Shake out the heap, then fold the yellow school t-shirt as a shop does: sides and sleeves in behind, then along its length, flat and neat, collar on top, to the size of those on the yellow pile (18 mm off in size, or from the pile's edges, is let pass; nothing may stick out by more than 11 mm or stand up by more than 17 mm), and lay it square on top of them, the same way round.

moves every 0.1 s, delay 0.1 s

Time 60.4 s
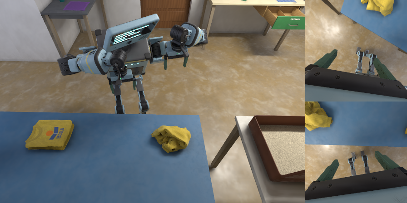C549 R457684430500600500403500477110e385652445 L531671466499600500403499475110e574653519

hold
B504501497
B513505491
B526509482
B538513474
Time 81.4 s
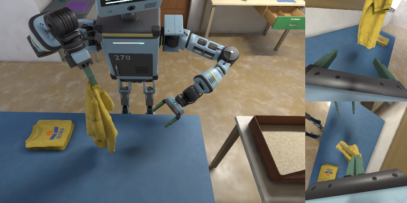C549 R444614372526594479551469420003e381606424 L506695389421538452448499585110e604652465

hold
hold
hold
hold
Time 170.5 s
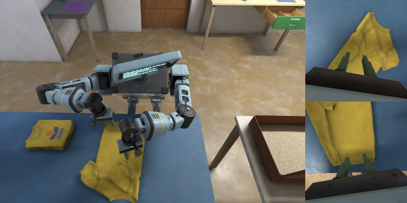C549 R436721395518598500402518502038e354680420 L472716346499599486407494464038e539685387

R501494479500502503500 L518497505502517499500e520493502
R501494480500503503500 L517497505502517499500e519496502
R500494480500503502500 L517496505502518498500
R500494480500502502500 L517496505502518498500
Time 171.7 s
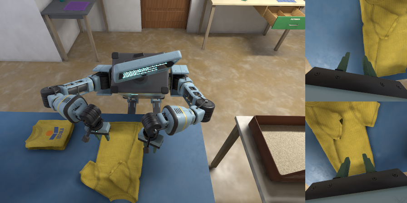C549 R434712367506600500401506514038e367674408 L497711353498600495411500545038e563678391

R500494479500502502500 L518497505502517498500
R500495480500503502500 L518496505502518498500e513495506
R500494480500503503500 L518496505502518498500e513490508
R500494482500502503500 L517496505501516499500e512495506
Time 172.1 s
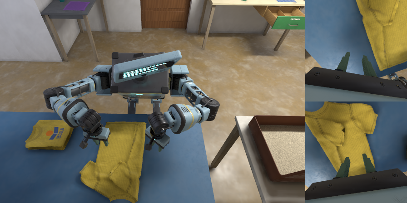C549 R434710358503600500402503518038e374673405 L504709355499600499426500567038e569677393

R500497489 L510498503501510500500e507498503
R500499496 L503500501
hold
hold
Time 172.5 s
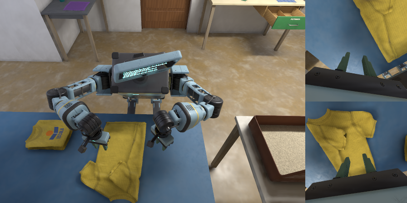C549 R434708353500600500402500519038e378672402 L509708357499600500438499578038e573676395

hold
B500496500
B500490500
B500482500
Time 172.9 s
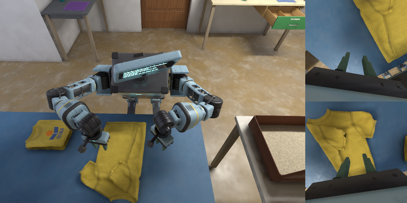C549 R433708353500600500402500519038e377672402 L508708357499600500438499578038e572676395

B500476500
B500471500
B500469500
B500467500
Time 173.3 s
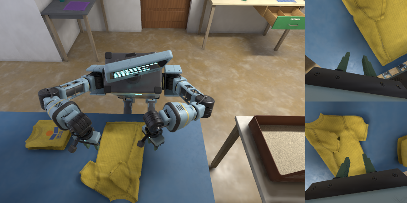C549 R424708354500600500402500519038e367672403 L499708357499600500437499578038e562676395

B500468500
B500470501
B500474500
B500479500
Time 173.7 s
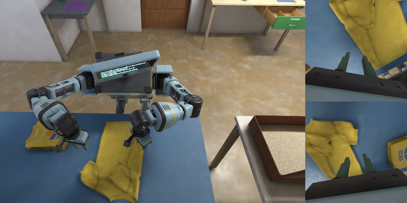C549 R408708354500600500402500519038e353672403 L483708357500600500437500578038e548676395

B500485500
B500492500
hold
hold
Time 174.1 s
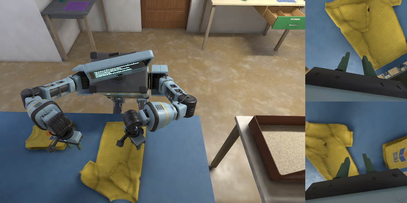C549 R402708354500600500402500519038e346672403 L477708357500600500437500578038e541676395

hold
hold
hold
L498512489500507500522
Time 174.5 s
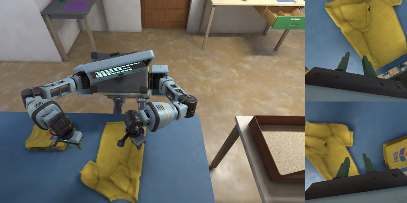C549 R402708354500600500402500519038e346672403 L478708357500600500437499578038e541676395

L496523477500514500500
L494528473500516500500
L494528473500516500500
L495527474500516500500
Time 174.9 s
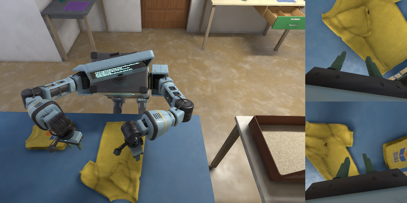C549 R402708354500600500402500519038e346672403 L476717348500600501454499589060e537681392

L495527474499516500500
L495527474499515500500
L495528473499515500500e480510493
L495528473499516500500
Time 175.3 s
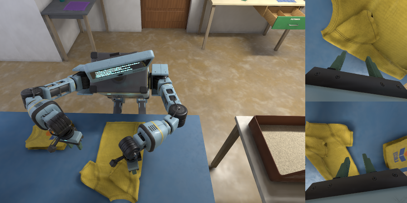C549 R402708354500600500402500519038e346672403 L474729336500600501476499597060e530688389

L495526476499515500500
L497525486500509500500
L499521495
L500519499
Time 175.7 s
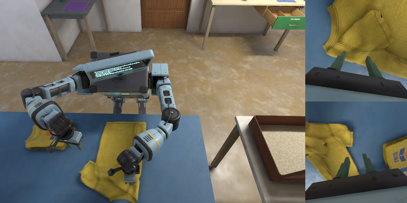C549 R402708354500600500402500519038e346671403 L472741328500600500493499600060e522693387

L500517500
L503511500
L507504500
L509500500
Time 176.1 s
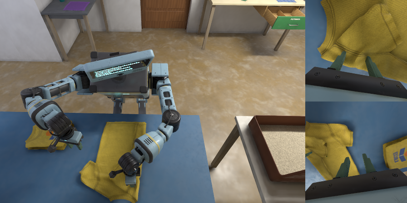C549 R402708354500600500402500519038e346671403 L473747327500600500493500600060e523697386

L508499500
L508500500
L508498500
L506487501
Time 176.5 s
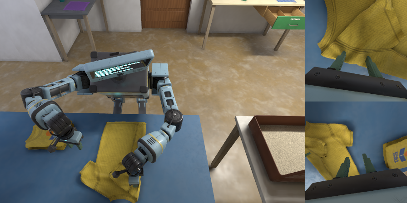C549 R402708354500600500402500519038e346671403 L477747328500600500493500600060e526697387

L503474502
L502469503e502482502
L502471503e501482502
L502482501
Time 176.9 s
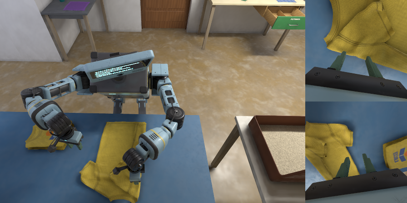C549 R402708354500600500402500519038e346672403 L478737328499600500493500600060e527692388

hold
hold
hold
L489517490500500499496
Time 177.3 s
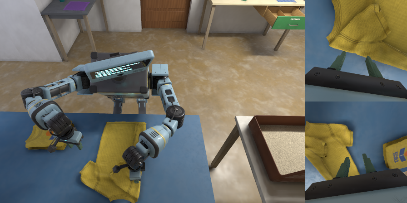C549 R402708354500600500402500519038e346672403 L479733329500600500493500600060e527690388

L480532481
L484530486
L494519495
L500514499
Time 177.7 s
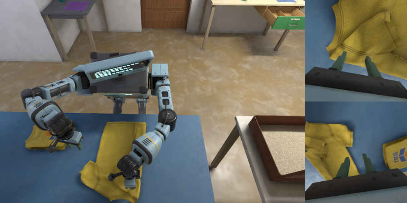C549 R402708354500600500402500519038e346672403 L473743323501600501493500600056e518695386

L501512500
L504507500
L508503500
L510500500
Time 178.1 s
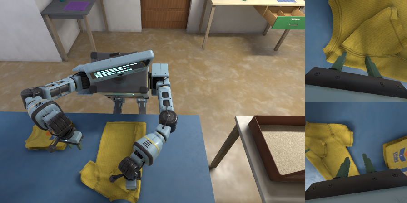C549 R402708354500600500402500519038e346672403 L474747323501600500493500600056e518697386

L510500500
L509500499
L508501499
L506500500
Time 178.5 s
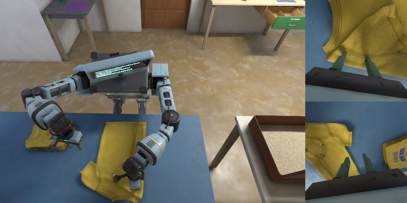C549 R402708354500600500402500519038e346672403 L478747323500600500493500600056e522698386

hold
hold
hold
hold
L500486500500500500482e499489501
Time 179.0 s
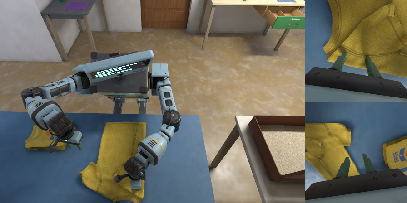C549 R402708354500600500402500519038e346672403 L479747323500600500493500600056e523698386

L500472500
L500466500
L500468502
L497467513500494500500
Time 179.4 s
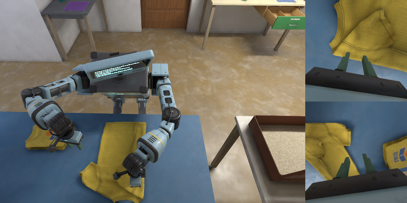C549 R402708354500600500402500519038e346672403 L479738323500600500493500600038e522692387

L494468527500488500500
L494469533500486500500e522482507
L495469533500486500500
L494469533500486500500
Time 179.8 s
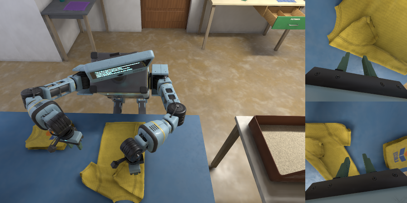C549 R402708354500600500402500519038e346672403 L477722335501600499476501597038e528685389

L493468534500486501500
L494469534501485501500
L495471531501486500500e507482508
L496482519501492500500
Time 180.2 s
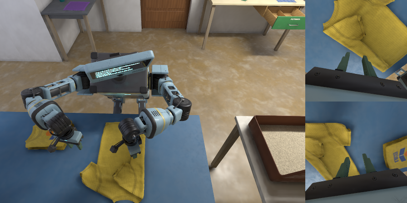C549 R402708354500600500402500519038e346672403 L474708349500600499456500590038e534678392

hold
L500500500
L500500500500500500500
L500500500
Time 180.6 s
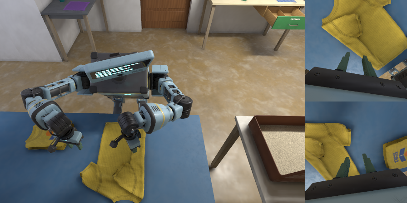C549 R402708354500600500402500519038e346672403 L474705353500600500452500588038e535675393

R500501500 L499501502500499500500
R501506496500503499500 L492506513500493500500
R502511493500507499500 L484511526500487500500
R502513491500508499500 L480513532500485500500
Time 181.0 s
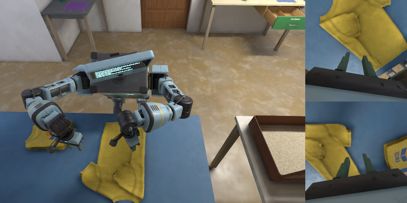C549 R403710353501600500403501523038e346672402 L471707357500600500445500584038e535675394

R502514491499508499500 L480513533500484500500e499499500
R502514491499508499500 L481513532500484500500e498498500
R502514492499507498500 L480513532501484501500e497497500
R502514492500507498500 L480514532501484501500
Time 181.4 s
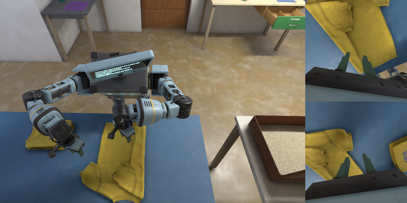C549 R404716349503600499406503534038e347675401 L462713371501600499427501568038e535675393

R501514491500508499500 L480513532500484500500
R501513491499508499500 L481513533500484500500
R502513492499507498500 L480513532500485500500
R502514493500504499500 L474514529500485500500
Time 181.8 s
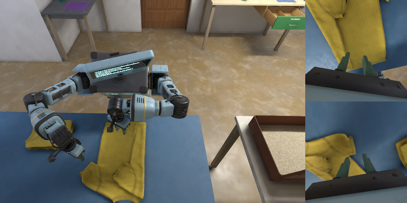C549 R404722345505600498411505545038e348678399 L454719385501600499413501549038e531674393

R502514494 L467516525500485499500e467493497
R502514495 L465517524500486499500
R502514495 L465516525500486499500
R502514495 L465517524500486499500
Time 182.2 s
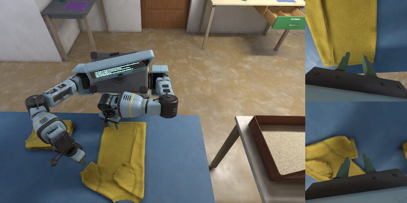C549 R405728342505600498412505547038e349681398 L439726397503600499404503528038e517671391

R502514495 L465517524500486499500
R501514495 L465516524500486499500e459499505
R501513495e503503498 L467515522500487499500e461499507
R501508497 L480509514500492499500
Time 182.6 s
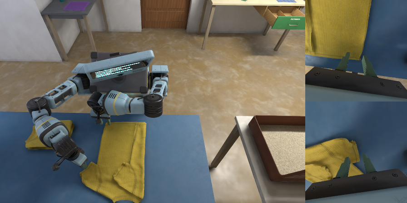C549 R406733340505600498412505547038e350684396 L426733406505600500401505509038e499671392

R501502499 L494503505
hold
L501500500500500501500
hold
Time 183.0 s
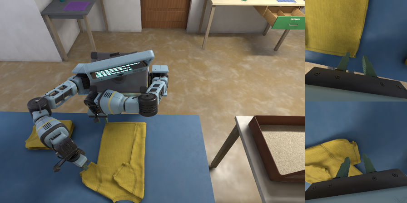C549 R406735339505600498412505547038e351685396 L421735409506600500400506502038e492671393

hold
R501518503 L502518500
R501534505 L503534500
R500531503 L502530500
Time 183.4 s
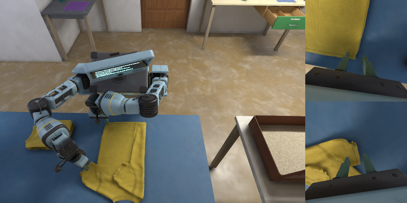C549 R407741341505600498412505547038e350686396 L421741409505600500400505502038e493673393

R500516501 L501518500
R500510501 L500512501
R500509500 L500510501
R500506499 L500507500
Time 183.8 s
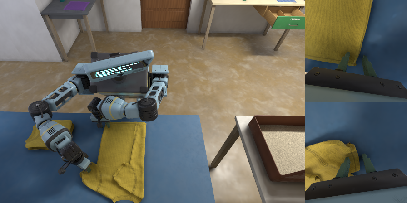C549 R407749341505600498412505547038e349691396 L422749409505600500400505502038e492678391

R500502500
hold
hold
R501502499500500500497 L501502500500500500497
R502502499500500499496 L502502499
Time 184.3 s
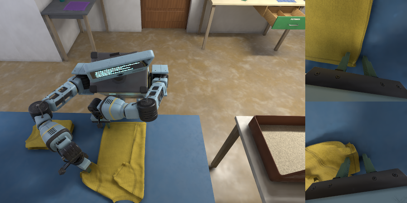C549 R406749341505600498412505547039e349692396 L422750409505600500400505502038e492679391

R503502498 L503502499501500500497e503497500
R503502499500500500497 L504502500e503498500
R503502498e504498498 L503502500500500500497
R503502499500500499497 L503502499
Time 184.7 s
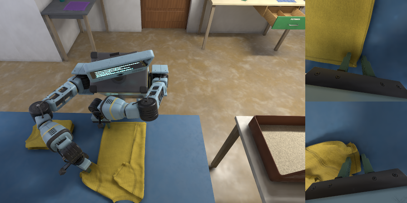C549 R407749340504600498412505547032e350692395 L423750409506600500400506502029e493678391

R503502498500500499500 L503502499500500500497
R502502499500500500497 L504502500
R503502498 L503502499500500500497
R503502498500500500497 L503502499
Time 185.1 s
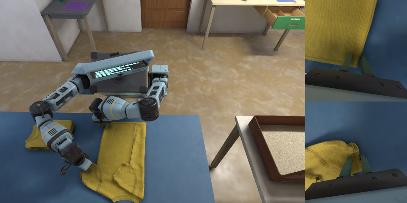C549 R408749340505600498412506547026e351691395 L424750409506600500400506502023e494678391

R503502499 L503502499500500500497
R502502499501500500497 L504502499
R502502499 L504502499500500500497
R502502499500500500497
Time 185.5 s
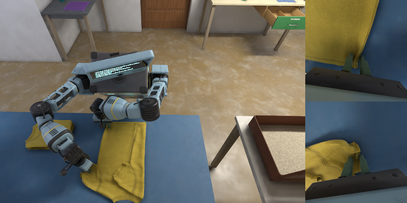C549 R409749339505600498412505547020e352691395 L425750409506600500400506502017e495678391

L502502500500500500497
R501502499500500500497
L501502499500500500497
R500502500501500500497
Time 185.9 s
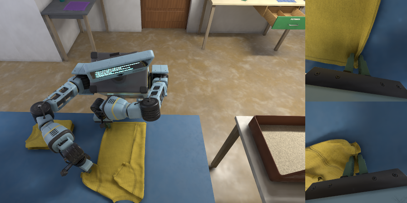C549 R410749339505600498412506547014e352691394 L426750409506600500400506502011e495677391

L500502500500500500497
R499502500500500501497
hold
R499502500500500500497
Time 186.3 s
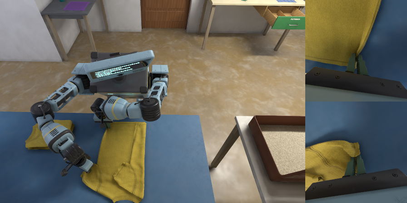C549 R410749339505600498412506547007e352691394 L426749409506600499400506502007e495677391

hold
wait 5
R499499500 L500500499
R502488500500499501500 L501494499501500501500
R505475500500498501500 L503486500500500502495
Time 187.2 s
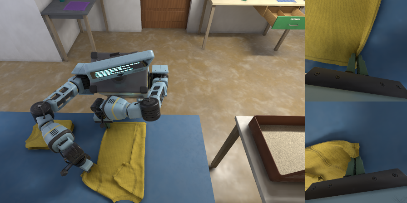C549 R410749339506600498412506547004e352691394 L426749409506600500400506502007e496677391

R511469500499496501500 L506483500500500503500
R517471500499494501500e513483498 L509485500500500504500
R522475500498492501500 L512487500500500505500
R526478500498491502500 L514488500500500505500
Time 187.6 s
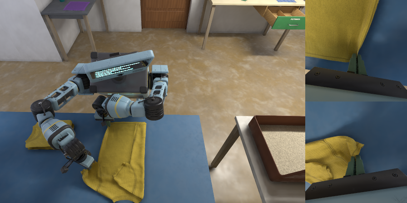C549 R414737339504600497409505542003e356685394 L428743409501600500400501502002e501675390

R530481500497489503500 L516489500501500507500
R533483499497488503500 L518491500501500508500
R536487500497487503500 L520493500500500508500
R538492500497487503500e533492496 L520495500500500508500e538502503
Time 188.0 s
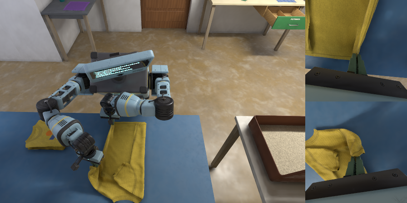C549 R427728339501600493404503527003e367681392 L435738409491600500400491502002e514674390

R538496500496487503500e534494497 L520498500501500508500e538504504
R537500500496486503500e534498497 L520500500501500509500
R536505500497487503500e533503498 L520502500500500509500
R535509500498488503500e533503500 L519504500500500508500
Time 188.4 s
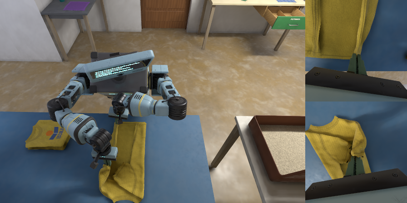C549 R444726339498599488400499506003e382678390 L444737409478598501402478502002e531676392

R531513500498489503500e530506500 L517506499500500507500
R527516500498490503500 L514508500501500506500
R523521500498491502500 L512511500501500505500
R518523500498493502500 L510512500500500504500
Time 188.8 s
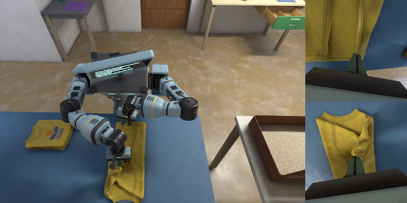C549 R458731339496599485401494490003e396681390 L452740409467594501406467502002e546682395

R512525500499496501500 L506513500500500503500
R508525501499498501500 L504513500500500502500
R503516500 L502508500
R501505500500499500500
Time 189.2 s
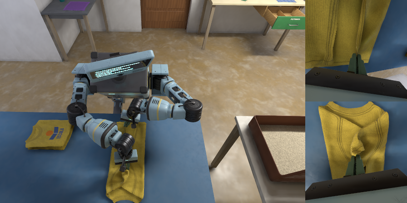C549 R463741339495598483402492483003e401687390 L455745409463593501407463502002e551688397

hold
hold
hold
R502500502500502500500 L502500500
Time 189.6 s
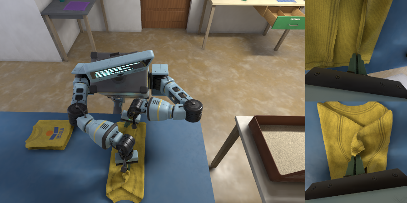C549 R464743339495598482402491482003e402688390 L455746409463593501407463502002e552688397

R504500503500504499500 L504500500
R506501504500505499500 L505500500
R506501504500505499500 L505500500
R506501504500505499500 L506500500
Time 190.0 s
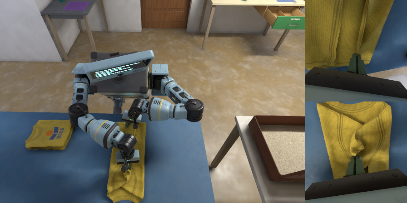C549 R466744341495598483401492488003e403688390 L457746409463593501407463502002e553689398

R505501503500505499500 L505500500
L503500500
R501500501500501500500
hold
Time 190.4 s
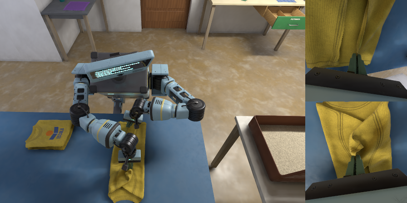C549 R467744342495598483400494494003e404689390 L459746409463593501407463502002e556689399

hold
hold
R505499501500505496533e499498500 L504499500500500500526
R510499502499509493500e497498500 L508497500
R511499502499510493500e498499500 L509497499
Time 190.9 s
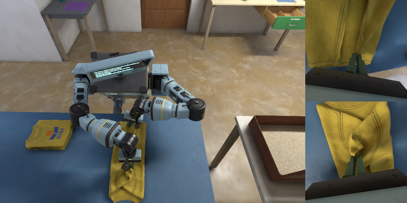C549 R468744342496599483400496497006e404688390 L459746409463593501407463502005e556689400

R510499502500511493500e498500500 L507498499
R510498502500511493500 L505498500
R509499503500511493500 L505498500
R509499503500511493500 L506499500
